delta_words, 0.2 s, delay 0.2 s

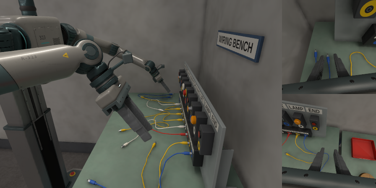R 6 286 409, 57 82 -6, -11 0 -99, 34. L 208 527 1340, 59 81 5, 9 -1 -100, 35. Base. Camera 607, -1 38 92, 100 3 0

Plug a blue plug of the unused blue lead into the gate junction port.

R right 0 L right 14 down 18 away 12 ccw 1 B500500500
